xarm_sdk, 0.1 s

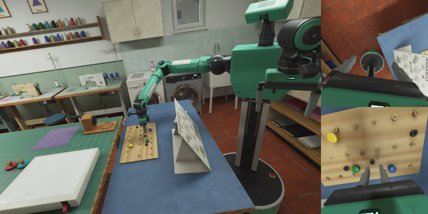R 428 -670 880, -1 1 -100, -82 -57 0, 29. L 611 50 1253, 0 0 -100, 0 -100 0, 110. Base. Camera 1142 -34 1511, -75 -50 -44, -50 86 -12
right.set_servo_cartesian([428.2, -670.2, 879.9, 179.9, 0.5, -55.2])
right.set_gripper_position(221)
left.set_servo_cartesian([610.6, 49.9, 1252.8, -179.9, 0.1, 0.0])
left.set_gripper_position(850)
base.move(0.0, 0.0, 0.0)

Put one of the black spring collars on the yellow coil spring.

right.set_servo_cartesian([438.4, -674.4, 870.3, 179.8, -0.1, -55.1])
left.set_servo_cartesian([610.1, 50.2, 1252.9, -179.9, 0.0, 0.0])
